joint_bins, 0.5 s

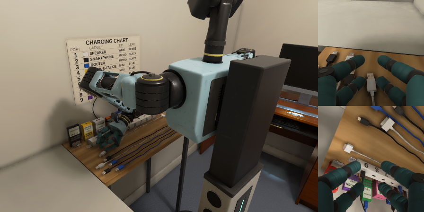R joints 104 73 -113 137 76 -58 -67, 403 -175 137, 30 28 -91, -69 73 0, 27, tips 19 -22 131, 19 22 131, -19 19 131, -19 -18 131. L joints 88 14 -132 89 91 -113 -88, 364 265 48, -26 87 -41, 96 28 -1, 17, tips 18 17 131, 19 -17 131, -19 -16 131, -19 16 131. Torso joints 689. Base. Camera -322 557 579, 68 -60 -42, -65 -76 5

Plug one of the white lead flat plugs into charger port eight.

128 128 128 128 128 128 128 63 128 128 128 128 128 128 128 128 128 128 128 128 112 122 128 98 131 130 126 40 128 128 128 128 128 128 128 128 128 128 128 128 128 128 128 128
